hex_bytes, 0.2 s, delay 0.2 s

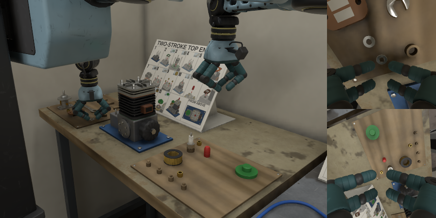R 143 217 723, 0 100 1, -93 0 -38, 14, tips 19 -15 109, 19 15 109, -19 15 109, -19 -15 109. L -262 406 997, 0 100 0, 94 0 35, 19, tips 19 18 109, 19 -18 109, -19 -18 109, -19 18 109. Base. Camera 412, 0 34 94, 100 0 0

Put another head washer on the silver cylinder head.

800800800800800800DF180080080080080080080080080080080080080080583C800800800D39800800800800800800800800800800800800800800800
